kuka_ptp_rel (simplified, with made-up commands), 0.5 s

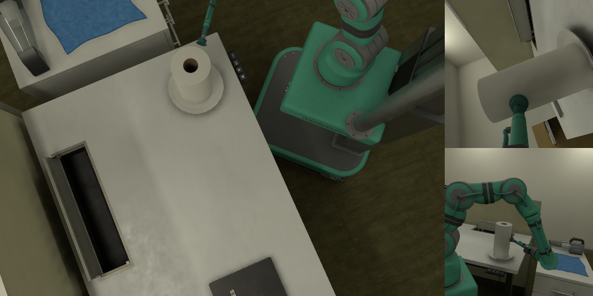R joints 21 19 48 84 18 129 -98, 476 131 159, -13 99 -1, -20 -4 -98, 40. Torso joints 437. Camera 239 536 1329, 5 -12 -99, -93 -37 -1

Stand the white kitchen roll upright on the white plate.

PTP_REL {A1 3.27, A2 -4.36, A3 -4.29, A4 0.82, A5 -7.20, A6 9.09, A7 0.24}
